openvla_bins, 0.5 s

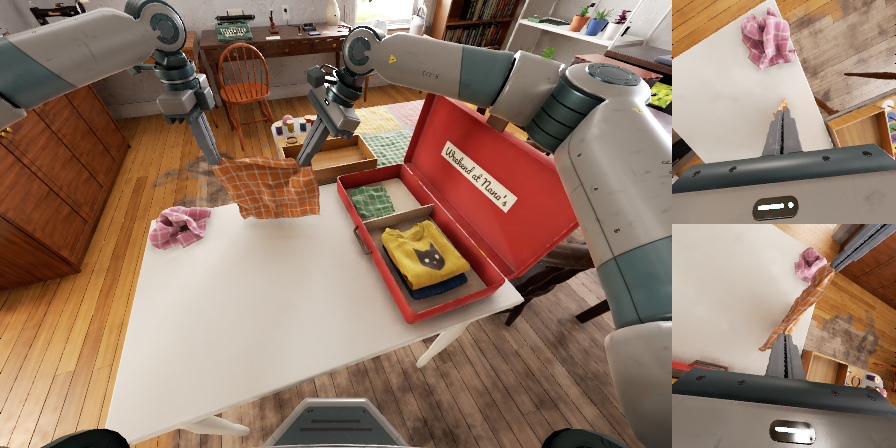R -78 -159 614, -51 57 65, -45 -82 36, 2. L -299 -160 613, 0 66 75, 0 -75 66, 2. Base. Head 0 48. Camera 586, 0 -67 -75

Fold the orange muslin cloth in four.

128 188 124 141 144 112 0 128 188 124 139 127 127 0 128 128 128 128 128
